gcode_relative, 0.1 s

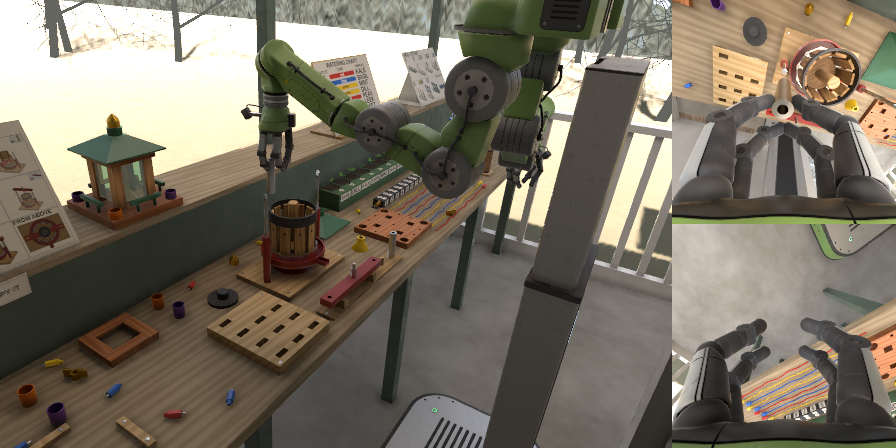R 112 -579 209, 0 0 -100, 57 82 0, 36, tips 19 -26 146, 18 26 146, -18 25 146, -18 -25 146. L 565 200 377, 0 0 -100, 26 -97 0, 16, tips 18 14 146, 18 -17 146, -18 -5 145, -18 6 145. Base. Camera -174 1090 785, 47 -76 -44, -84 -55 5

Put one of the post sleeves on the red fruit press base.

T1 G91 G1 X0.0 Y0.0 Z0.0 A0.0 B0.0 C0.0 S36.7
T2 G91 G1 X2.8 Y0.1 Z-0.7 A0.0 B0.0 C0.0 S0.7
